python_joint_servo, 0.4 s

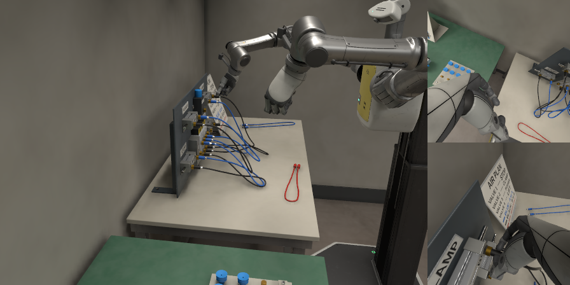R joints 91 57 -89 78 -103 73 -31, 768 -248 275, 49 37 -79, 1 -91 -42, 3, tips 17 37 122, 19 63 124, 7 49 68, -11 47 60. L joints 45 117 -46 87 -46 80 -133, 459 503 463, -12 -74 -66, -60 -48 64, 12, tips 16 -31 122, 18 -71 124, 7 -47 80, -11 -43 71. Torso joints 743. Base. Camera 472 1555 759, 16 -91 -37, -99 -17 0
right.servo_j([1.594, 0.996, -1.547, 1.358, -1.803, 1.271, -0.548])
right.gripper.move(0.003)
right.move_thumb(0.017, 0.037, 0.122)
right.move_index(0.019, 0.063, 0.124)
right.move_middle(0.007, 0.049, 0.068)
right.move_ring(-0.011, 0.047, 0.060)
left.servo_j([0.784, 2.037, -0.795, 1.524, -0.807, 1.402, -2.318])
left.gripper.move(0.012)
left.move_thumb(0.016, -0.031, 0.122)
left.move_index(0.018, -0.071, 0.124)
left.move_middle(0.007, -0.047, 0.080)
left.move_ring(-0.011, -0.043, 0.071)
torso.move(0.743)
base.move(0.000, 0.000, 0.000)

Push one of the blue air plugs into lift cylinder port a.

right.servo_j([1.608, 1.099, -1.547, 1.471, -1.801, 1.287, -0.556])
right.gripper.move(0.012)
right.move_thumb(0.016, 0.031, 0.122)
right.move_index(0.018, 0.071, 0.124)
right.move_middle(0.007, 0.047, 0.075)
right.move_ring(-0.011, 0.045, 0.068)
left.servo_j([0.785, 2.038, -0.795, 1.525, -0.807, 1.401, -2.317])
left.move_thumb(0.017, -0.031, 0.122)
left.move_index(0.018, -0.070, 0.124)
left.move_middle(0.006, -0.047, 0.079)
